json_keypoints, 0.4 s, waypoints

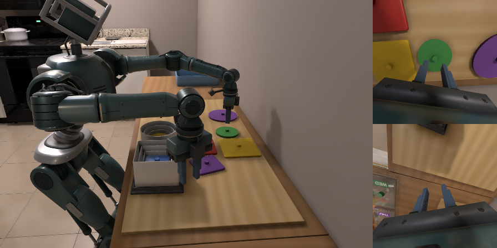R 501 -399 186, 0 0 -100, 76 65 0, 32. L 615 222 85, -1 0 -100, 10 100 0, 32. Base. Camera 570 -1016 625, -11 90 -42, 99 12 0
{"right": {"points": [501.4, -399.3, 305.6, 481.7, -416.1, 185.6, 521.3, -381.8, 185.7]}, "left": {"points": [616.0, 221.8, 205.5, 617.8, 247.5, 85.4, 612.6, 195.7, 85.5]}, "base": [0.0, 0.0, 0.000]}

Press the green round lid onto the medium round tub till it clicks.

{"right": {"points": [501.3, -399.3, 305.6, 481.6, -416.2, 185.6, 521.2, -381.9, 185.7]}, "left": {"points": [615.5, 220.2, 191.6, 617.6, 246.1, 71.6, 612.4, 194.2, 71.6]}, "base": [-0.1, 0.0, 0.000]}
